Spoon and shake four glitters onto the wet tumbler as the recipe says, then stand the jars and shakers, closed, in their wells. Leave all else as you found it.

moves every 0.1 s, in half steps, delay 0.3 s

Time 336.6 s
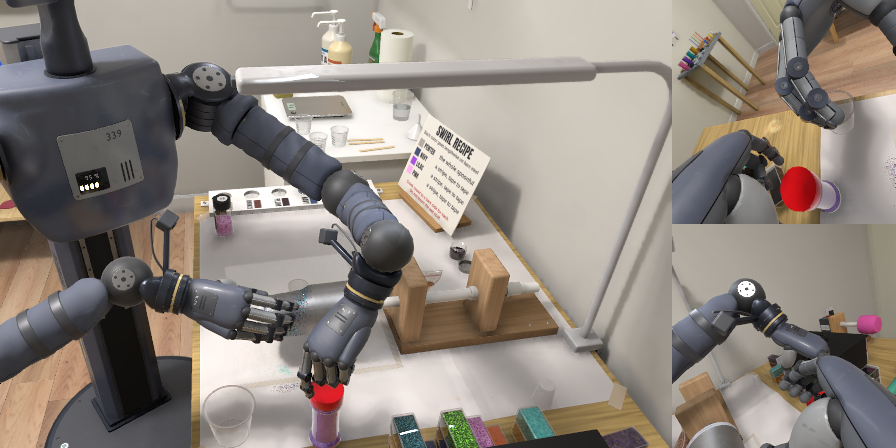C534 R480647417571551549567475430061t515509625i521584625m504585625r487585622l472587609e361652375 L502663394507600506571491569049t515497624i515410625m506457574r490460566l479461560e508635480

hold
L500506500
L500514500
L500524500
L500532500
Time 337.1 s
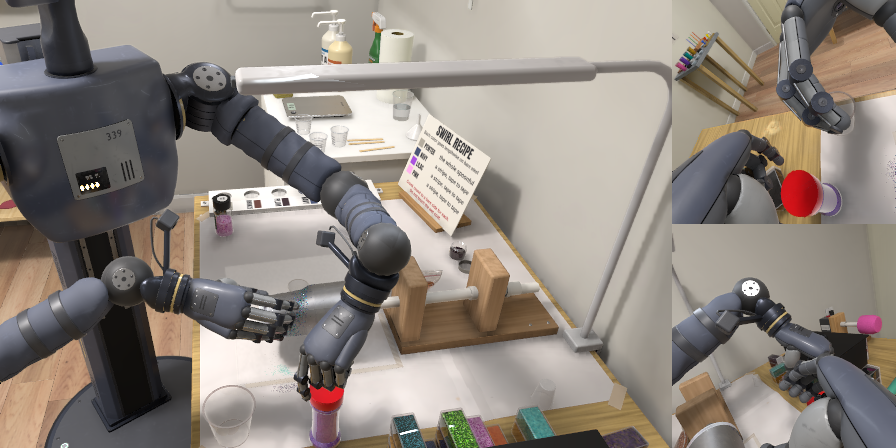C534 R480647417571551549567475430061t515509625i521584625m504585625r487585622l472587609e361652375 L502663394506600506571491569049t515497624i515410625m506457574r490460566l479461560e508635480

L500536500
L498534499e499508506
L498526499
L500516500
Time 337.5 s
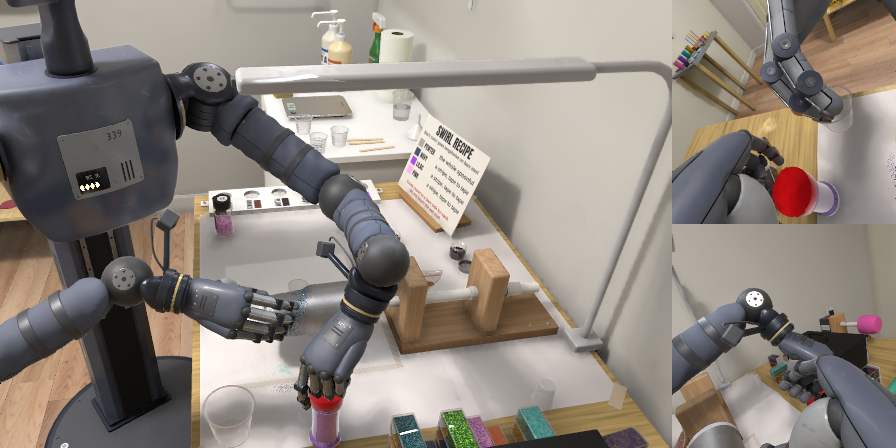C534 R480647417571551549567475430061t515509625i521584625m504585625r487585622l472587609e361652375 L502670394506600506571491569049t515497624i515410625m506457574r490460566l479461560e507638481

L500508500
hold
hold
Lt500498499i500503496
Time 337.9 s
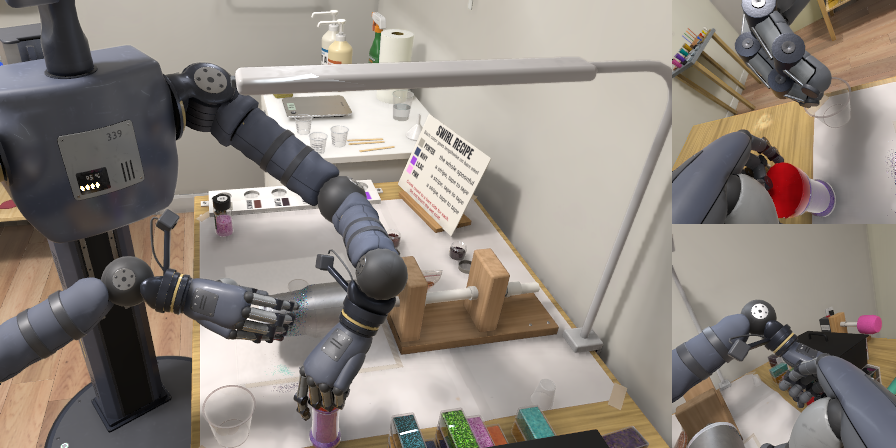C534 R480647417571551549567475430061t515509625i521584625m504585625r487585622l472587609e361652375 L502674394506600506572491569049t515497624i515410625m506457574r490460566l479461560e507639481

Lt501493494i501512483
Lt501488485i501511484
Lt500490485i501509489
Lt500493492i499498500
Lt500494505i501509499m500500498r500500498l500500498
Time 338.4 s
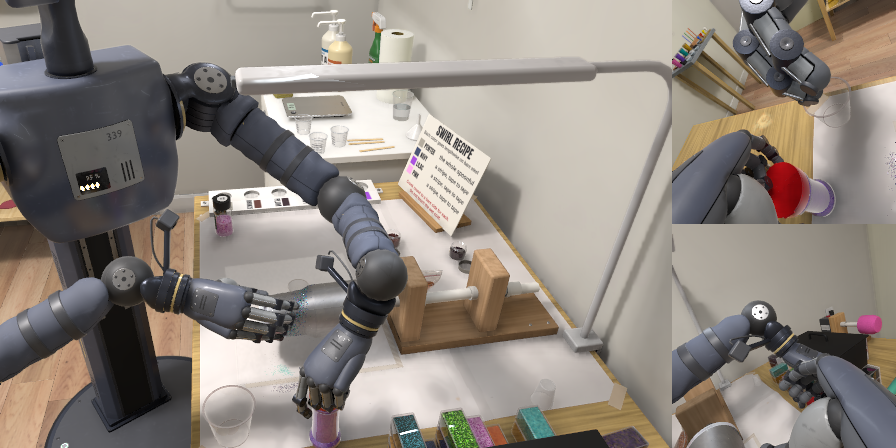C534 R480647417571551549567475430061t515509625i521584625m504585625r487585622l472587609e361652375 L502674394506600506571491569037t516491620i516421614m506457574r490460566l479461560e507639481

Lt501483505i503520494m500500497r500500497
Lt502472498i505528488m500500497r500500497l501500497
L500498500t503468492i504523490m500500497r500500497
L500492500t503468484i505524487m500500497r500500497l501499497
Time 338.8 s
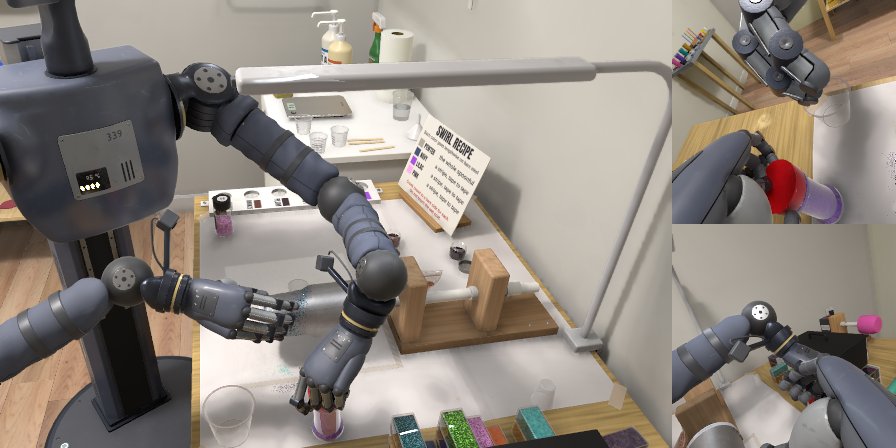C534 R480647417571551549567475430061t515509625i521584625m504585625r487585622l472587609e361652375 L502674394506600506571491569032t516486614i516422610m506457573r490460565l479461559e507639481

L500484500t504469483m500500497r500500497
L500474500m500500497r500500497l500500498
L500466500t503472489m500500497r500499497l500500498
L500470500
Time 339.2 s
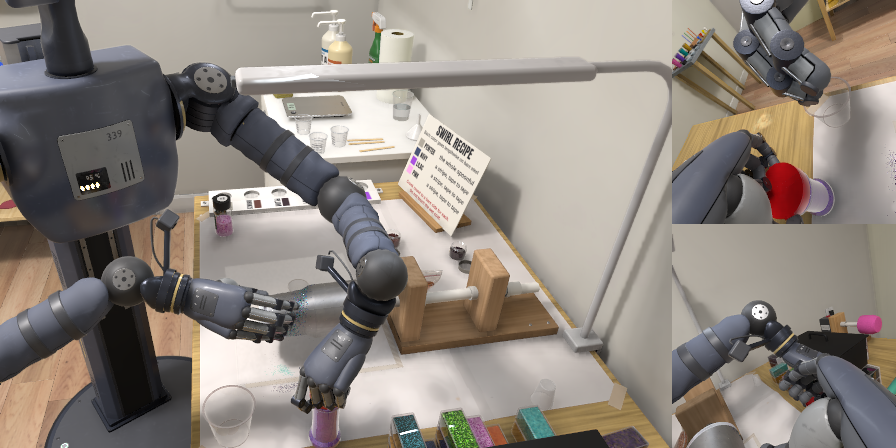C534 R480647417571551549567475430061t515509625i521584625m504585625r487585622l472587609e361652375 L502673394506600506571491569030t515485614i517424609m506456569r490460561l479460555e507638481

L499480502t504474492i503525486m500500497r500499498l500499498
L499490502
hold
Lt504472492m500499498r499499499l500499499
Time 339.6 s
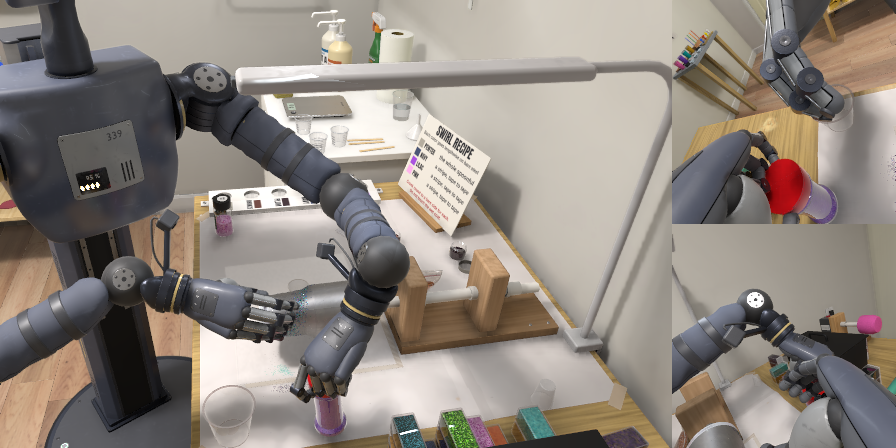C534 R480647417571551549567475430061t515509625i521584625m504585625r487585622l472587609e361652375 L502667394506600506572491569029t515484610i517424609m506456565r490459558l479460553e508636481

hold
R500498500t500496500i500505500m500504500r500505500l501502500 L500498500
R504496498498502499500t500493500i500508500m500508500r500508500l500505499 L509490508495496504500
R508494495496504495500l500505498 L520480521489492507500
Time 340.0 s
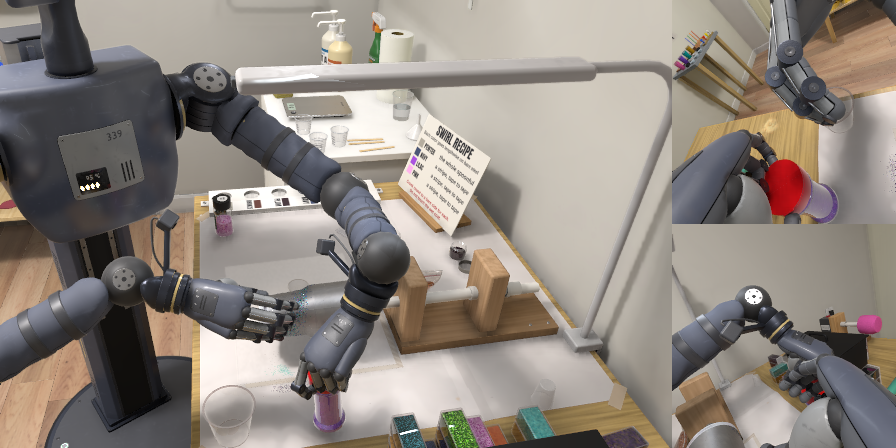C534 R480647417571551549567475430061t515509625i521584625m504585625r487585622l472587609e361652375 L502666394506600506571491569030t516485610i516425608m506455563r490458557l478459551e508636481

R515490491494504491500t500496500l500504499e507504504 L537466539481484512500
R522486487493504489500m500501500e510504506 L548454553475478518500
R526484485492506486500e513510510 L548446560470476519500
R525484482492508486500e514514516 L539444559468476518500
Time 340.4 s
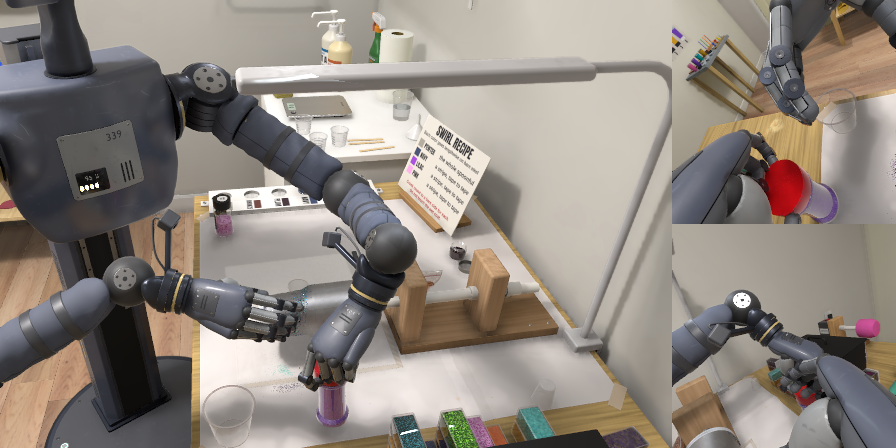C534 R482646416574550546564471429075t515502625i521592625m504592625r487592622l473592608e362653375 L506662398501600498567501574030t516485610i516425608m506455563r490458556l478458551e510637489

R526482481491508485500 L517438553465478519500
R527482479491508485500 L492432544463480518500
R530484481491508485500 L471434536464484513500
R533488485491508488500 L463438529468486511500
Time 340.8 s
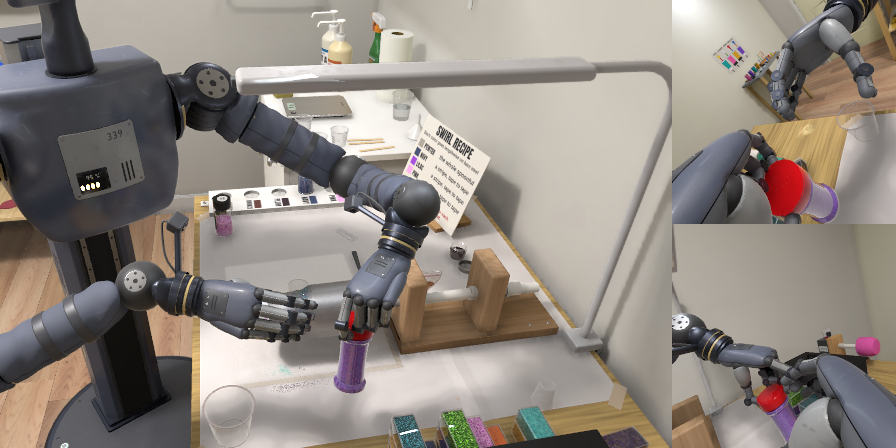C534 R489642411581544539557460428076t515501625i521592625m504593625r487593622l473594607e366655378 L514649410490596472551529581030t516485610i516425608m506455563r490458556l478458551e512640510

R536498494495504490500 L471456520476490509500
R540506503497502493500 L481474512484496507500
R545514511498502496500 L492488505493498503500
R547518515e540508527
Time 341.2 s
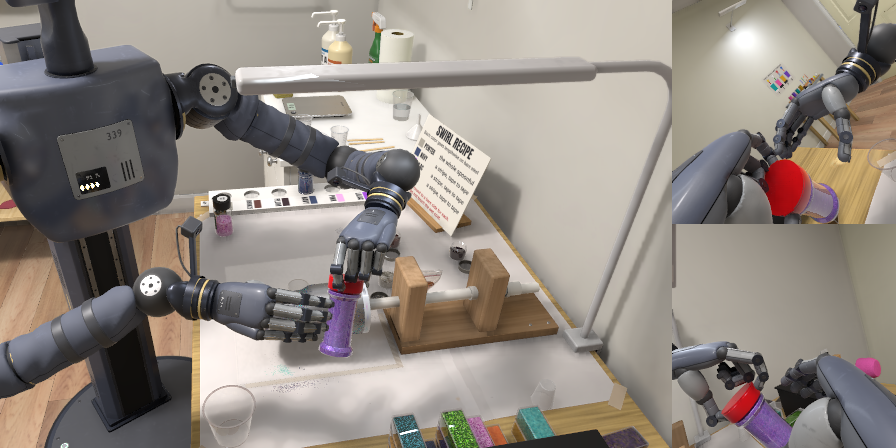C534 R496639408586538533549450429076t515501625i521592625m504593625r487593622l473594607e371659383 L507636415486585449539552576030t516486610i516425608m506455563r490458556l478458551e508643525

R544520515
R540516515t500503500i500496500m500496500r500497500l500492502
R534516514t500511500i500488500m500488500r500489500l500490502
R529514511t500511500i500488500m500488500r500489500l500492501
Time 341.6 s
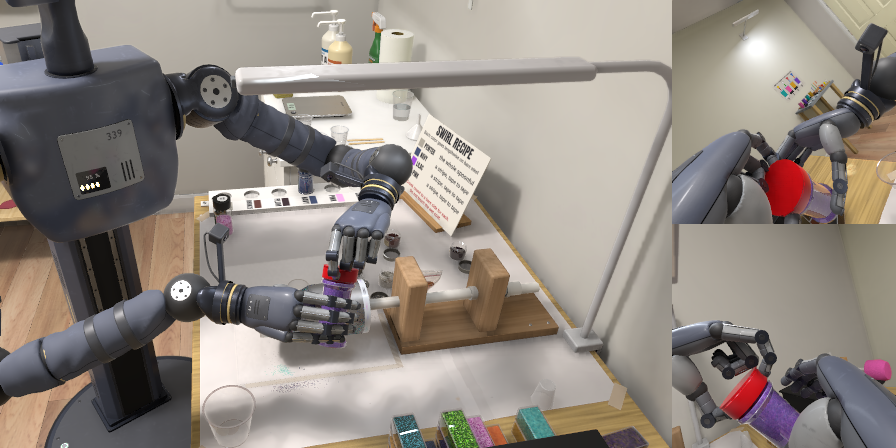C534 R506643411587537532548449429076t515501625i521592625m504593625r487593622l473594607e379661389 L506635416486583447537554575030t516486610i516425608m506455563r490458556l478458551e508644526

R521510508t500510500i500495500m500495500r500495500l500495500
R513504506i500493500m500493500r500493500l500493500 Lt504472493i505523486r500499499
R506502501t500510500i500488500m500488500r500488500l499488500
R502500501t500510500i500488500m500488500r500488500l499488500
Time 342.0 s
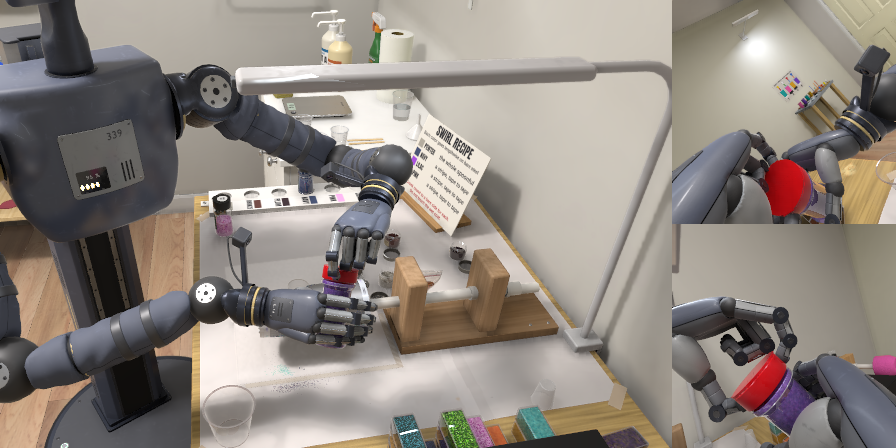C534 R513646414587537532548449429053t515512625i521581625m504581625r488582622l473583609e385662394 L506635416486584447537554575030t516486610i516425608m506455563r490458556l478458551e508644526

Rt500510500i500494500m500495500r500494499l500496500
Rt500499500i500499500r500494499l500495500
Rt501507498i499495499m500498499r500495500 L497500501
Rt502520494i499489497m500494498
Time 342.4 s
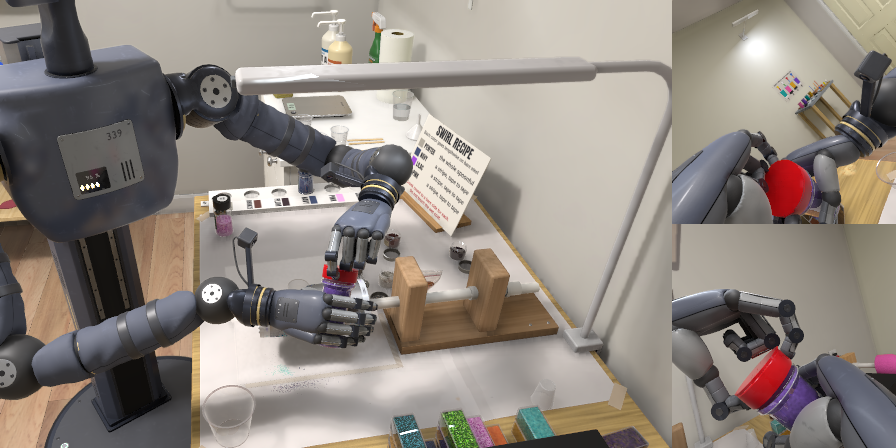C534 R514646414587537532548449429031t515523625i521569626m504569625r488570622l472571609e385662395 L506635416486583447537554575031t516486611i517425607m506455563r490457556l478458551e508644526

Rt503531489i499484495m500492497
Rt502523491i500489496
Rt501513496i500492498m500494499r500495500l500495500
Rt501510496i500493498m500494499r500494500 Lt505471492
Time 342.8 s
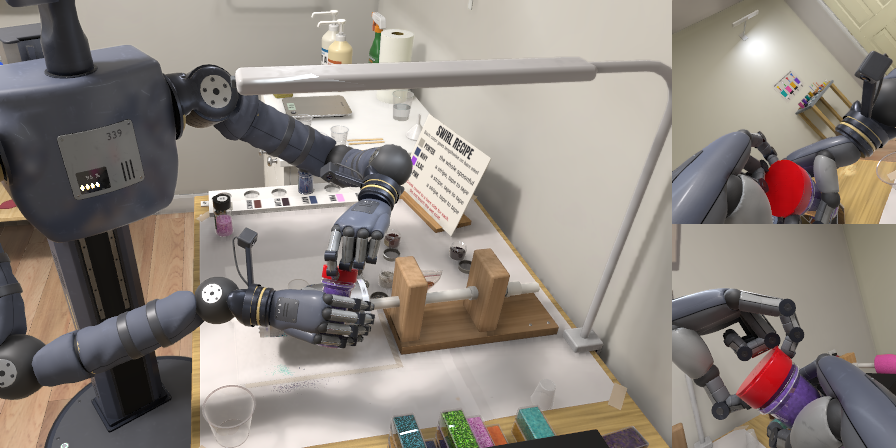C534 R514647414587537532548449429001t517543618i520555622m504563623r488565622l472567609e385663396 L506634416486583446537555575031t515486611i517425607m506455563r490457556l478458551e508644526

Rt503521489i500487495m501492498l501498500
Rt504522488l501498500
Rt504524488i499485494m500494499r500496500
Rr500496500l500498500
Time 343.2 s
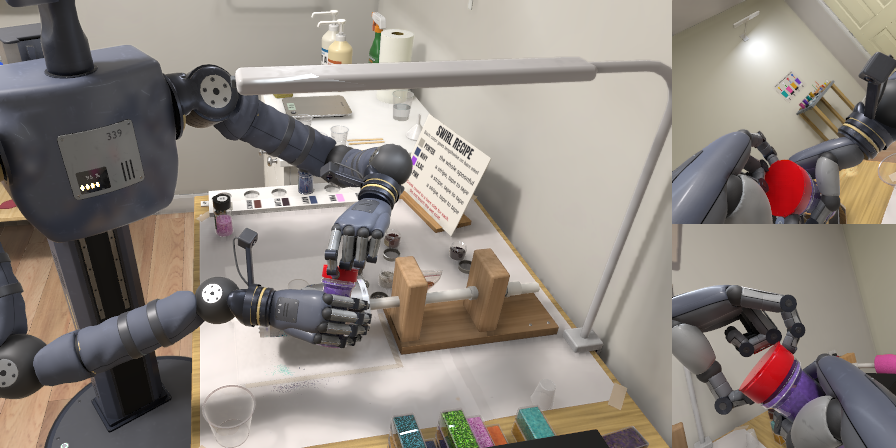C534 R514647414587537531548448429000t516545618i521553622m504556622r488560622l472564609e385663396 L506634416486583446537555575031t515485611i517425607m506455563r490457556l478458551e508644526

Ri497484493m500496499r500496500
Rt503525487r500497500
Rl500498499
Rt506526486i503481492m500497499r500498500 L499502502503500499500
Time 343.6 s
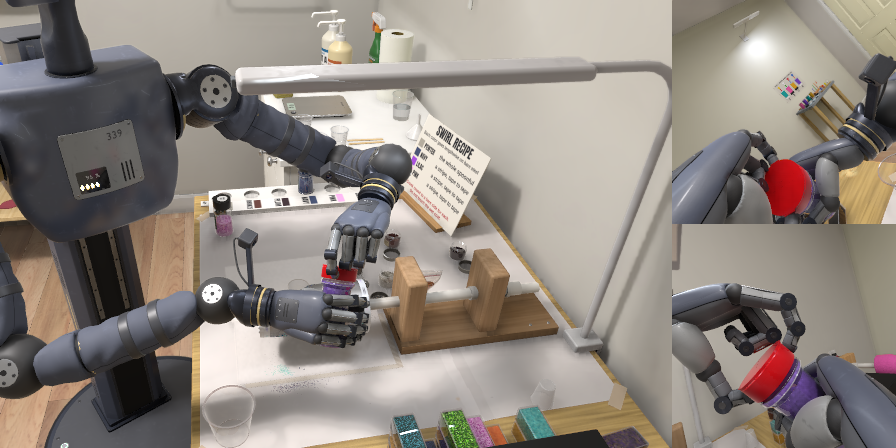C534 R514647415587537531548448429000t516545618i519553623m504550621r488555622l473563609e385663396 L506634416486583446537555575031t516485611i517424607m506455563r490457556l478458551e508644526

Ri503481492l500499500 L498502503507500497500
Ri502480491l499501500 L497500505510498495500
L497498505514496492500
Rl499500500 L499498506518496490500
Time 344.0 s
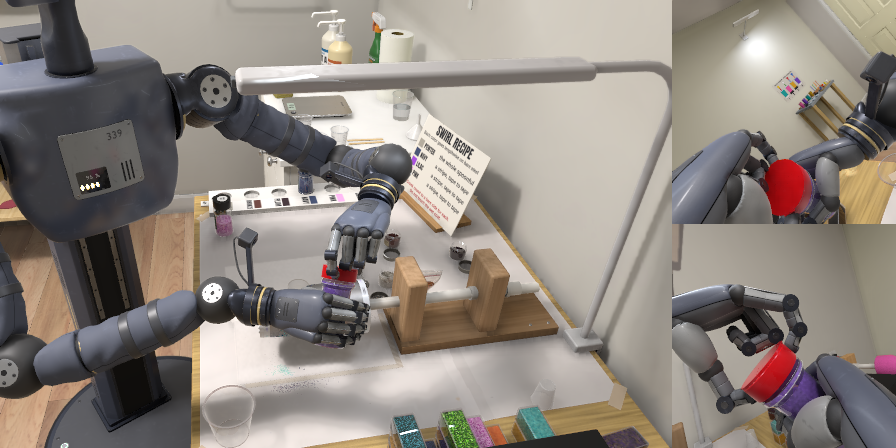C534 R514647415587537531548448429000t515545618i519554623m504550621r487553622l472562609e385663396 L506634416487584448537553576030t516485611i517424607m506455563r490457556l478458551e508643526

Ri498482491 L500496507521496489500
L500496507522494490500
L500496507522494490500
Rl501499500 L500496507522496490500
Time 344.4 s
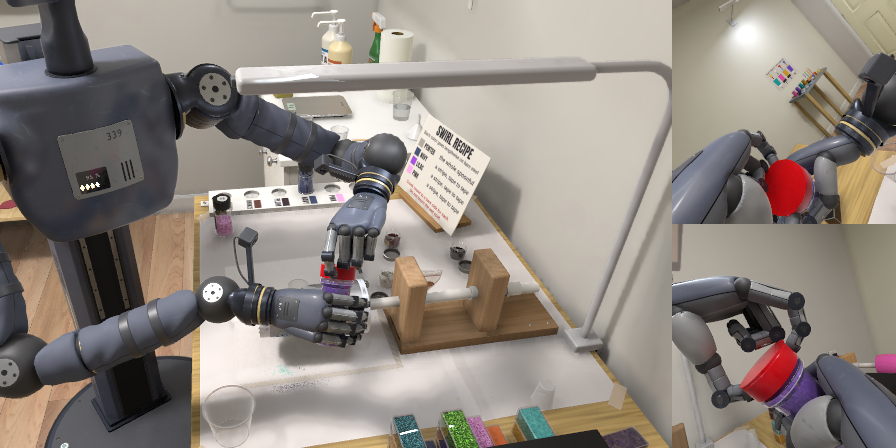C534 R514646415587537532548449429000t517545618i522553623m504549620r488553622l472563609e386663396 L506633416494590456538543582030t516485613i517424607m506455563r490457556l478458551e511639524

R497500489499500502500 L502496508523496489500
L502496508522496487500
L501496510521496489500
L501496510519496493500
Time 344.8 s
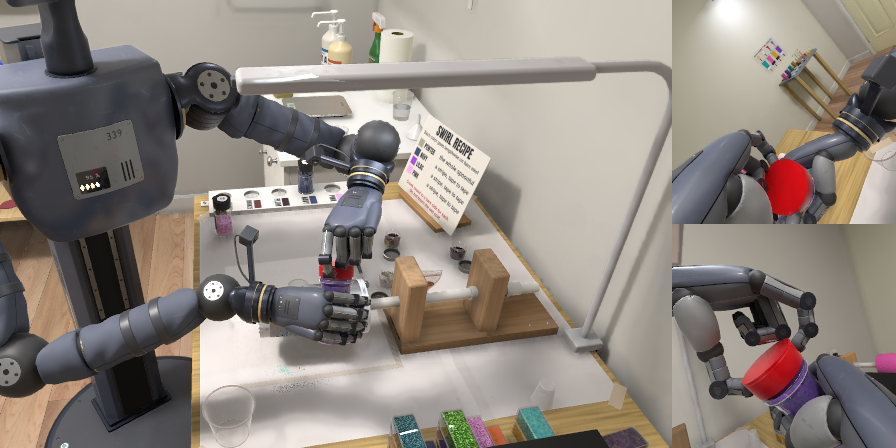C534 R514646416587537532547449428000t518545619i522553623m504548620r488553622l472563609e386663397 L505632417501595468538530588030t517484614i517423607m506455562r490457556l478458551e514634520

L503498511516496493500
hold
hold
L504498509514498497500
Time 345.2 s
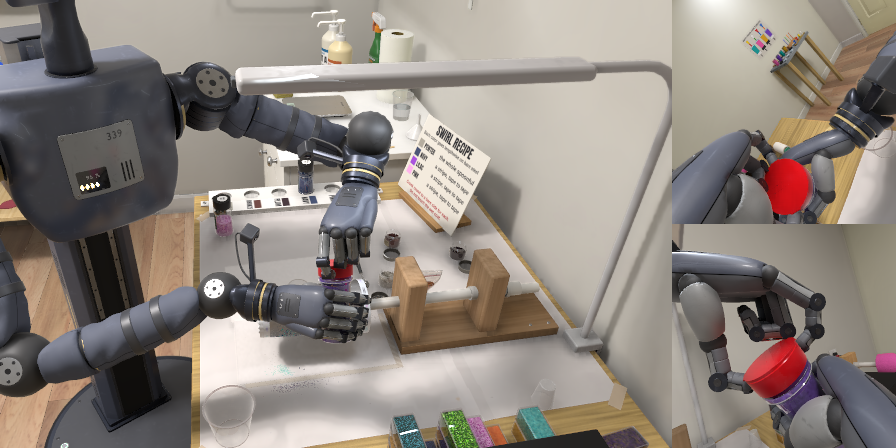C534 R514646416587537532547449428000t519545619i522553623m504547620r488553622l473563609e386663397 L505632417506597475537521591030t518483614i517422606m506455562r490457556l478458551e516632517

L504498509518498494500
Rt500527486i498481491l501500500 L504498509518498494500
L504496509518498494500
hold
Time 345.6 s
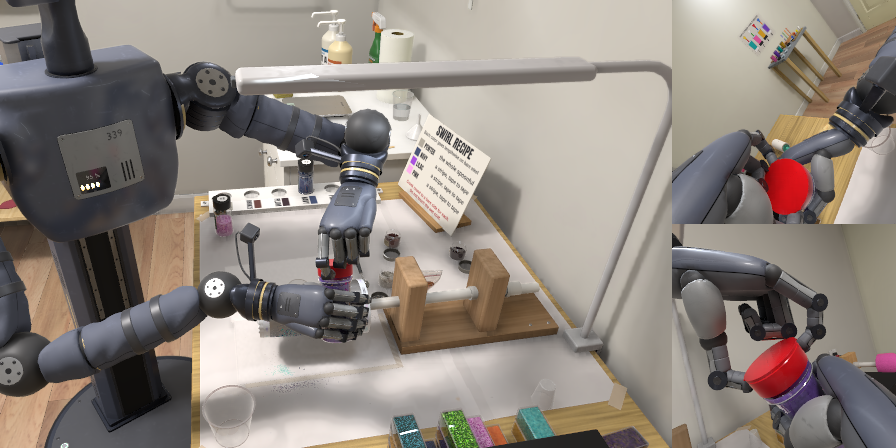C534 R514646416587537531547449428000t519545619i522553623m504547620r488553622l473563609e386663397 L505632418508597478536517591030t518483614i517421606m506455562r490457556l478458551e516631516

Rt502527485i499482491l499498500 Lt500473485i504527490
hold
hold
L503500507509498496500t502475488
